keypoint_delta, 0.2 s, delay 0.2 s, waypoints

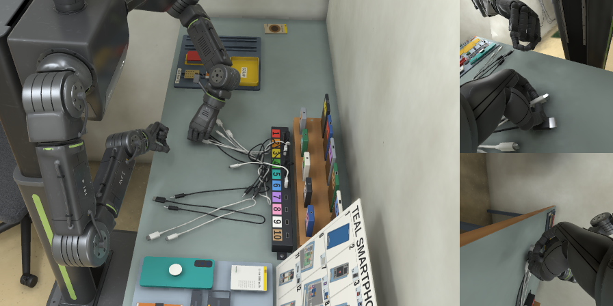R -164 1064 1086, 71 67 21, -29 0 96, 0, tips 14 33 90, 17 43 91, 5 37 57, -8 35 51, -18 34 46. L -99 1108 1170, -21 97 11, 41 -1 91, 1, tips 15 -27 91, 15 -46 92, 6 -36 62, -8 -34 56, -18 -33 50. Base. Camera 1109, 0 71 71, 100 0 0

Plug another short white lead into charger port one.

R499500501502500498502500498t501502499i500499499m500500500r500499501l500500500 L500496501497499495501499503t500497498i500503498m500500496r500500497l501500498 B500501500
